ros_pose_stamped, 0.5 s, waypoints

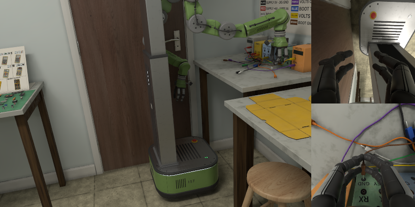R 558 -275 894, 0 0 -100, -2 100 0, 0, tips 19 -2 146, 18 7 146, -18 11 145, -18 -10 145. L 56 192 600, -25 0 -97, 0 -100 0, 50, tips 18 33 146, 18 -33 146, -18 -33 146, -18 33 146. Base. Camera -407 -1714 1305, 14 93 -35, 98 -19 -10
right_pose: {position: {x: 0.5581, y: -0.2754, z: 0.8937}, orientation: {x: 0.008, y: -1.000, z: 0.001, w: 0.001}}
right_gripper: {position: 0.0000}
right_thumb: {thumb_x: 0.0186, thumb_y: -0.0023, thumb_z: 0.1463}
right_index: {index_x: 0.0184, index_y: 0.0067, index_z: 0.1464}
right_middle: {middle_x: -0.0184, middle_y: 0.0108, middle_z: 0.1452}
right_ring: {ring_x: -0.0184, ring_y: -0.0104, ring_z: 0.1451}
left_pose: {position: {x: 0.0559, y: 0.1918, z: 0.5999}, orientation: {x: -0.992, y: -0.001, z: 0.125, w: 0.000}}
left_gripper: {position: 0.0500}
left_thumb: {thumb_x: 0.0184, thumb_y: 0.0331, thumb_z: 0.1464}
left_index: {index_x: 0.0184, index_y: -0.0329, index_z: 0.1464}
left_middle: {middle_x: -0.0184, middle_y: -0.0329, middle_z: 0.1464}
left_ring: {ring_x: -0.0184, ring_y: 0.0329, ring_z: 0.1464}
base: {forward: 0.0000, left: 0.0000, turn_left: 0.000}

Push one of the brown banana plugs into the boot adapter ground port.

right_pose: {position: {x: 0.5720, y: -0.2758, z: 0.8859}, orientation: {x: 0.014, y: -1.000, z: 0.000, w: 0.001}}
right_thumb: {thumb_x: 0.0185, thumb_y: 0.0258, thumb_z: 0.1272}
right_index: {index_x: 0.0184, index_y: -0.0331, index_z: 0.1172}
right_middle: {middle_x: -0.0184, middle_y: -0.0270, middle_z: 0.1196}
right_ring: {ring_x: -0.0184, ring_y: 0.0269, ring_z: 0.1195}
left_pose: {position: {x: 0.0560, y: 0.1918, z: 0.5999}, orientation: {x: -0.992, y: 0.000, z: 0.125, w: 0.000}}
left_gripper: {position: 0.0504}
left_thumb: {thumb_x: 0.0184, thumb_y: 0.0329, thumb_z: 0.1463}
left_index: {index_x: 0.0184, index_y: -0.0326, index_z: 0.1470}
left_middle: {middle_x: -0.0184, middle_y: -0.0326, middle_z: 0.1470}
left_ring: {ring_x: -0.0184, ring_y: 0.0326, ring_z: 0.1470}
base: {forward: 0.0001, left: 0.0000, turn_left: 0.000}
